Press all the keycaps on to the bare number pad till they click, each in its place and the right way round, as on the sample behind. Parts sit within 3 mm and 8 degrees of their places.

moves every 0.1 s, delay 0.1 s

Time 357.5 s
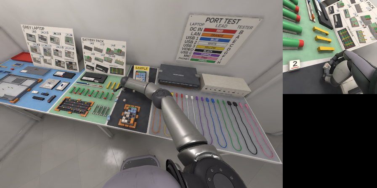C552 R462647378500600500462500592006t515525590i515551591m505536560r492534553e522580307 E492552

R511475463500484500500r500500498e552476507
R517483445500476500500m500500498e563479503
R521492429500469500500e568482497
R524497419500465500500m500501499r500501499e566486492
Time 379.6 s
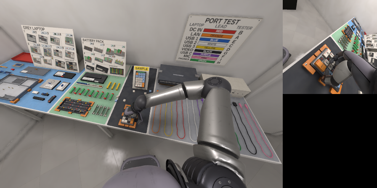C552 R483642312515599496403516521013t514521590i514558592m505536562r492534555e565560303 E492552

R502503497
R501505499
R500506499
R499506499
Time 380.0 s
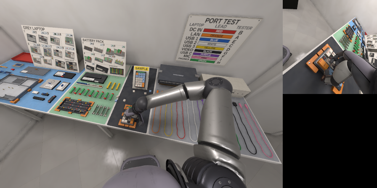C552 R485643311516599497403516520013t514521590i514558592m505536562r492534555e566560303 E492552

R499507499
R500509499
R501511499
Ri499502503
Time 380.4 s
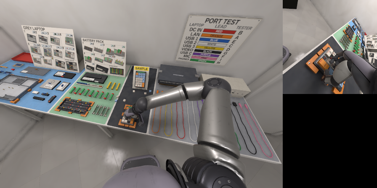C552 R484644311515599498403515520012t514521590i515556589m505536562r492534555e565561303 E492552

Ri499503504
Ri499504505
Ri498505506
hold
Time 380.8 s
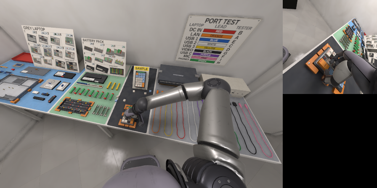C552 R484644311514599498403514520011t514521590i515555589m505536562r492534555e565562304 E492552

R502507498t500499500i498507506
R502500498500500500500i498508506
R503492498500500502500i498508506e511500495
R502486498501500508500i498508505
R502483500503500512500
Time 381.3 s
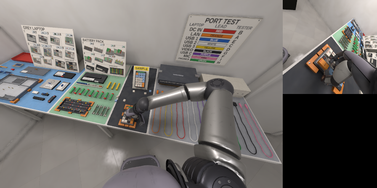C552 R485642311512599498403512520015t514521590i513561595m505536562r492534555e567561302 E492552

R503487507503499511500i500498498
R507493516i501495496
R512498534500497502500e504496497
R518499551500495500500e504505498
